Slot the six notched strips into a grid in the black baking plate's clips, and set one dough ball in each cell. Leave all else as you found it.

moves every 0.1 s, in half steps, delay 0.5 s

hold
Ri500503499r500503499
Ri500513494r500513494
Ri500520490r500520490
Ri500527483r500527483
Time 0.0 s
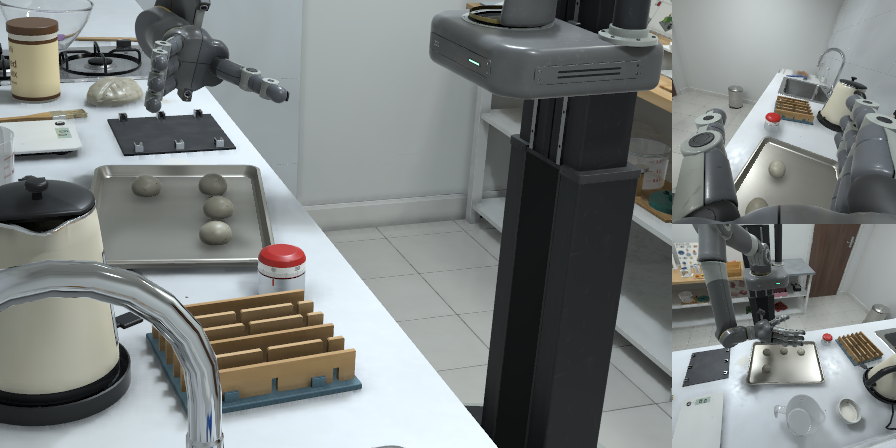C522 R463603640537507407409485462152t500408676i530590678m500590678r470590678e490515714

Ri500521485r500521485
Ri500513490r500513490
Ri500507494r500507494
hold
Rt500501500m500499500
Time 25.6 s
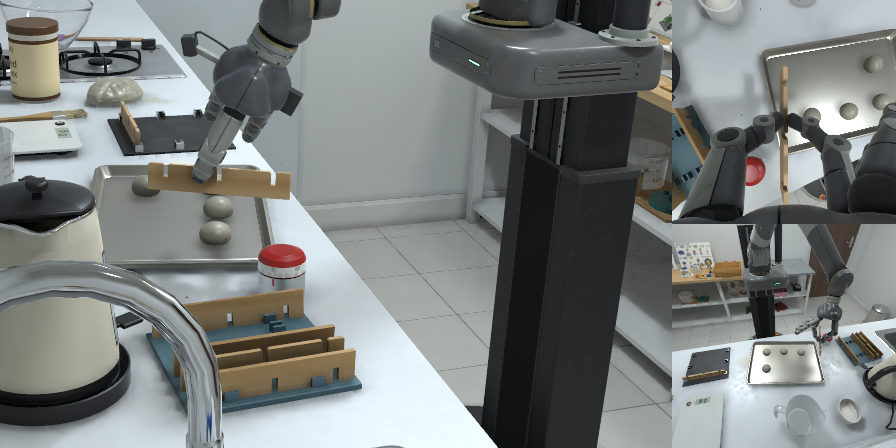C522 R463618605456589513516494598000t500489675i530625657m500512677r470625657e519490663

R474498603501522498500
R475500602501522498500
R477502603500524500500
R477504603502524501500
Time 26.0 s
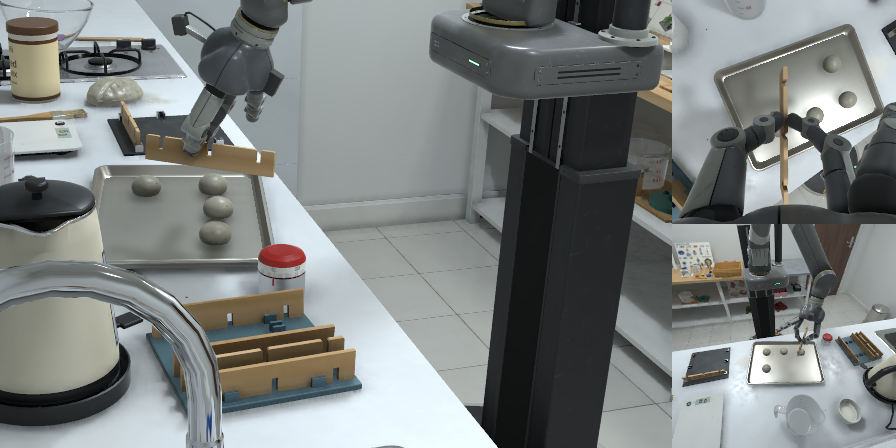C522 R458617627459589521534494594000t500489675i530625657m500512677r470625657e521484671

R475504602503524500500
R475502602501524498500e488500537
R477504603500522500500e488502539
R475506604502522501500
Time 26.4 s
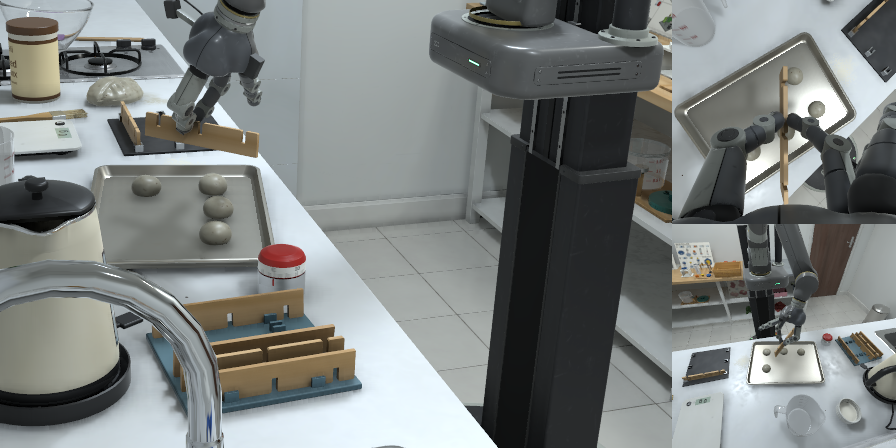C522 R452617650464589527550493587000t500489675i530625657m500512677r470625657e522481680

R477508603502524501500
R476508600500524500500
R477510603500522500500
R477510603500522500500
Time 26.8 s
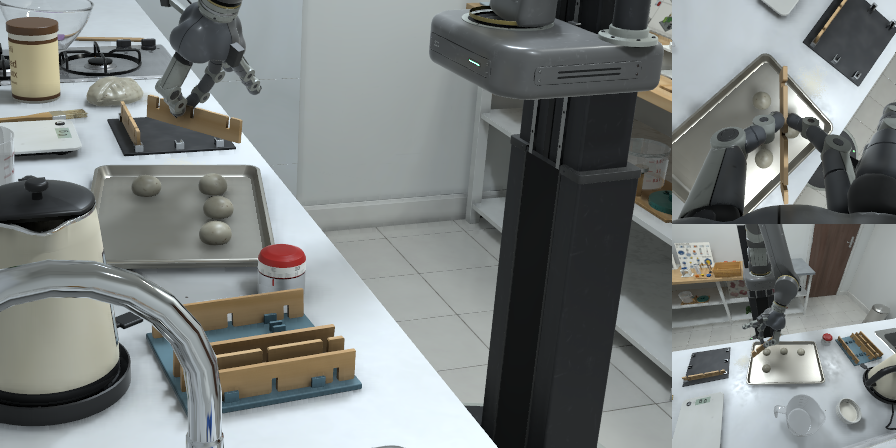C522 R448618673470589534565493576000t500489675i530625657m500512677r470625657e521481687

R475508602500522500500
R475508602500524500500
R475510602500524500500
R475510604503522500500
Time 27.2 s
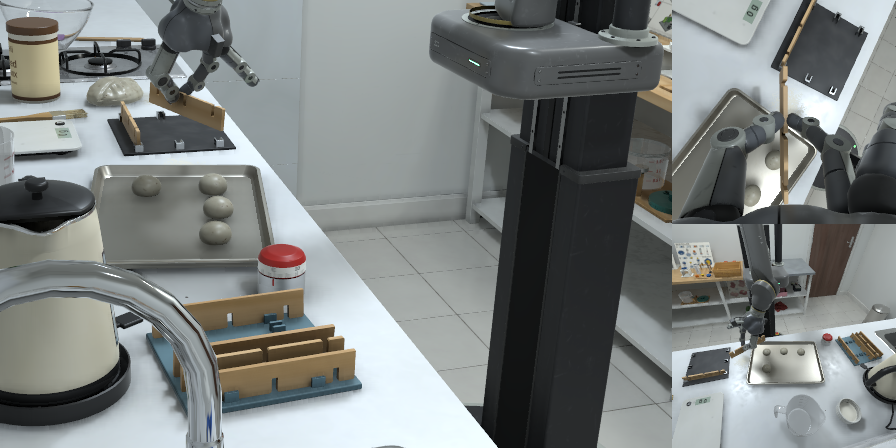C522 R443620696476589539577493563000t500489675i530625657m500512677r470625657e518482694

R476512600502522501500
R478520591502524501500
R482532584500522500500
R487548557500512500500
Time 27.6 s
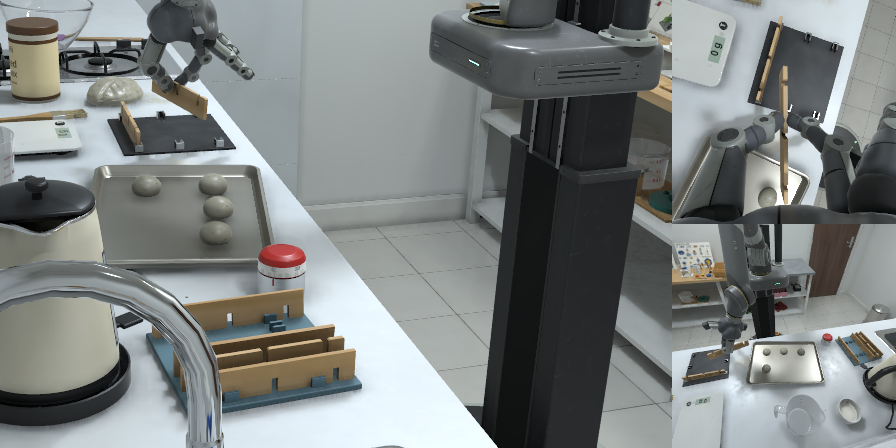C522 R438622719484589542587493549000t500489675i530625657m500512677r470625657e513486702

R492558532
R497552510
R500540500
R501520498
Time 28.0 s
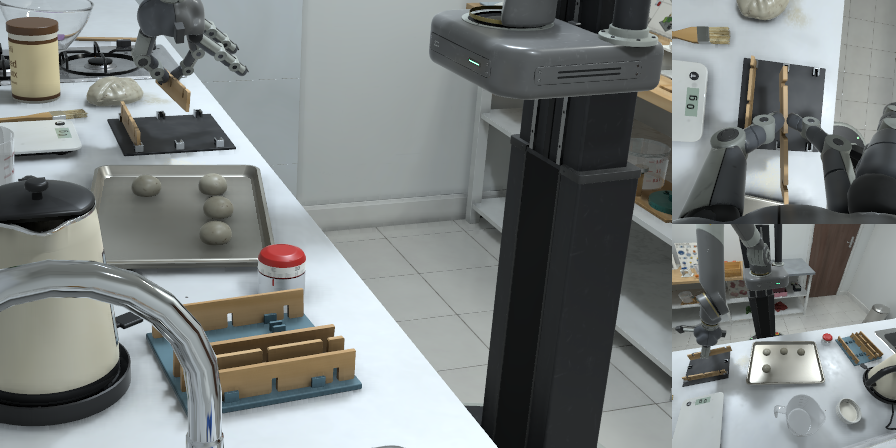C522 R433625741492589545594492532000t500489675i530625657m500512677r470625657e507492710

R500506500
hold
hold
hold
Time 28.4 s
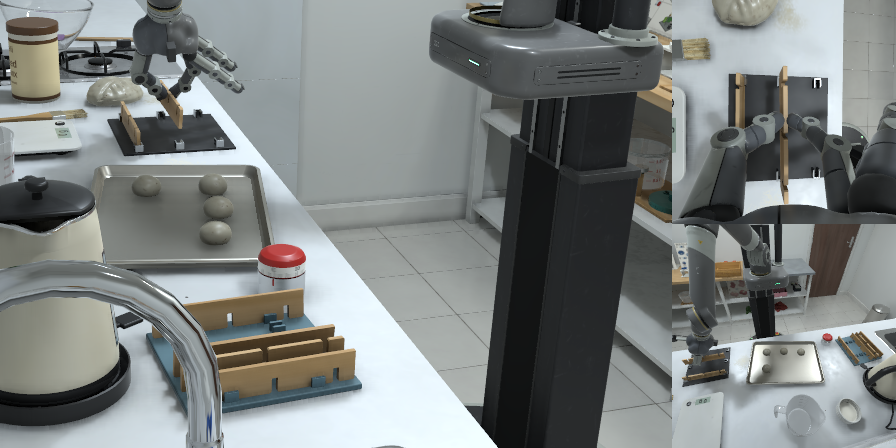C522 R431636750495589545596492527000t500489675i530625657m500512677r470625657e500501714

hold
hold
R497498500498502490500
R494500501495504481500
